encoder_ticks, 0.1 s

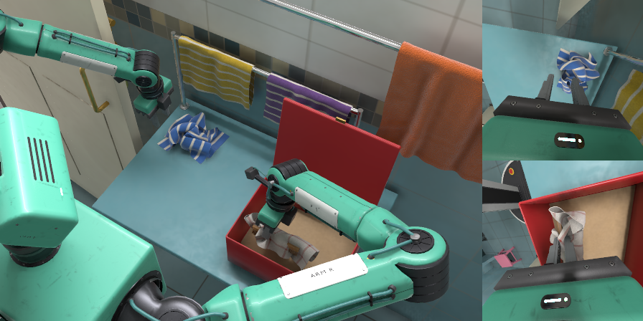R joints 98 45 -121 114 -81 64 -27, 463 -194 138, -21 9 -97, 98 2 -21, 9. L joints 103 42 -123 100 90 -61 -33, 607 242 158, 9 0 -100, 100 0 9, 36. Torso joints 692. Base. Camera -87 -480 1328, 48 31 -82, 53 -85 -1
3162,2556,673,3349,1126,2781,1736,9,3215,2520,644,3191,3074,1353,1674,36,692,0,0,2048

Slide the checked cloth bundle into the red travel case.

3198,2561,660,3367,1121,2792,1748,5,3216,2521,645,3192,3075,1352,1674,36,691,0,0,2048
